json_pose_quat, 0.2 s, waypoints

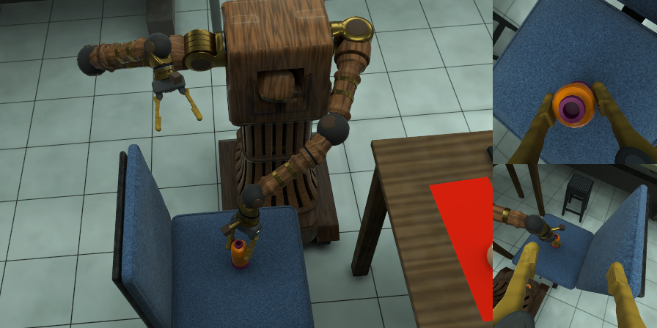R 333 -304 958, 72 17 -67, 21 -98 -2, 100. L 536 -170 569, 33 -27 -91, -63 -77 0, 51. Camera 1376 -153 2183, -58 2 -81, 8 100 -4
{"right": {"position": [0.333, -0.304, 0.958], "rotation": [0.051, -0.910, -0.091, -0.401], "gripper": 0.100}, "left": {"position": [0.536, -0.170, 0.569], "rotation": [0.073, 0.920, -0.329, 0.203], "gripper": 0.051}}

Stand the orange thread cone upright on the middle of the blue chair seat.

{"right": {"position": [0.333, -0.304, 0.961], "rotation": [0.051, -0.908, -0.091, -0.406]}, "left": {"position": [0.536, -0.171, 0.551], "gripper": 0.041}}
